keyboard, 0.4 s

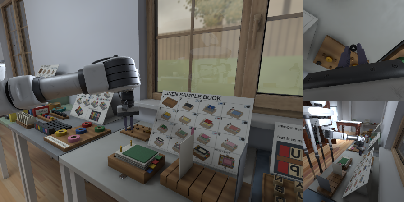R -123 319 811, 0 100 2, -98 0 -21, 19. Base. Camera 392, 0 21 98, 100 1 0

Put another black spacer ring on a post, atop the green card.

> d14 r16 s62 q15 x4
